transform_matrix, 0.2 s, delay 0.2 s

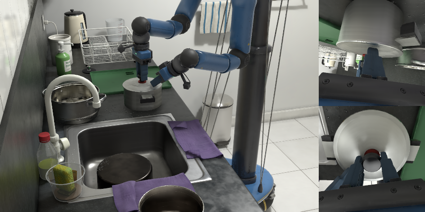R 505 169 1031, 0 -1 -100, 21 -98 1, 36. L 462 221 1015, 50 -59 -64, 76 65 1, 0. Base. Camera 806 1721 1630, -21 -88 -43, -97 24 -1
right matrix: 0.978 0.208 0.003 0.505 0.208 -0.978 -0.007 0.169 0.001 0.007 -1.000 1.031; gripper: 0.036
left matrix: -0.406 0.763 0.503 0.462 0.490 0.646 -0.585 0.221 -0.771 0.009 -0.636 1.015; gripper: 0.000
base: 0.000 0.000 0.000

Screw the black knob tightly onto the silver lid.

right matrix: 0.742 -0.670 0.002 0.505 -0.670 -0.742 0.001 0.172 0.001 -0.002 -1.000 1.030; gripper: 0.027
left matrix: -0.416 0.764 0.493 0.463 0.490 0.645 -0.586 0.220 -0.766 -0.002 -0.643 1.007
